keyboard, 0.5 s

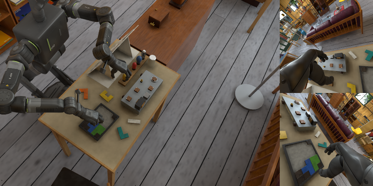R -136 1338 578, 1 100 0, 100 -1 -7, 61, tips 15 9 125, 24 84 125, 6 85 125, -9 40 66, -21 39 60. L 8 1183 789, 0 100 0, -100 0 6, 61, tips 15 -9 124, 24 -85 125, 6 -85 126, -10 -41 66, -21 -39 59. Base. Camera 1495, 9 86 50, 99 -10 0

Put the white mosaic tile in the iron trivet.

B -11 -21 10.4
